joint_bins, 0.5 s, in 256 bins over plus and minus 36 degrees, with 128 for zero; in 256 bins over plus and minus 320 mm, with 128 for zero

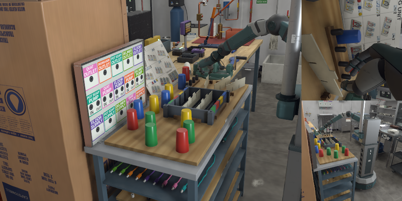R joints -66 58 65 7 -52, 397 708 120, 59 15 -80, -25 97 0, 20, tips 15 29 124, 24 64 126, 6 65 125. Torso joints 704. Base. Camera -1348 14 689, 78 50 -37, 52 -85 -5

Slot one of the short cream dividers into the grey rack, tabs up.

128 132 127 125 128 53 128 128 128 128 128 128 128 128 128 128 128 128 128
